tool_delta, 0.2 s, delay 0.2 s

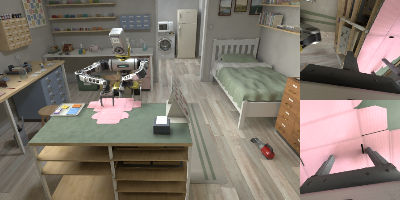R -423 868 1777, -1 98 -18, -100 0 3, 99. L -323 901 1955, -18 85 -49, -2 -50 -87, 0. Base. Camera 1704, -1 42 91, 100 3 0

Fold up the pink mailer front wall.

R497501512499499500501 L495521471505495499500 B500500500
